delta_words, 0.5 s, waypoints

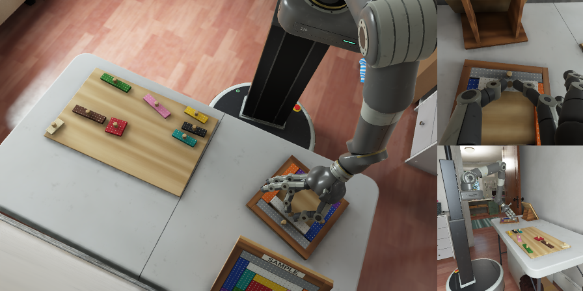R 326 951 241, -49 77 -41, -73 -11 67, 10, tips 0 -18 176, 30 111 168, 0 15 178, -30 110 168. Camera 1015, 9 90 42, 99 -10 0

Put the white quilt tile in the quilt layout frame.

R down 14 near 5 tipaway 0 close 10t500502499i500500500m500497499r500501499
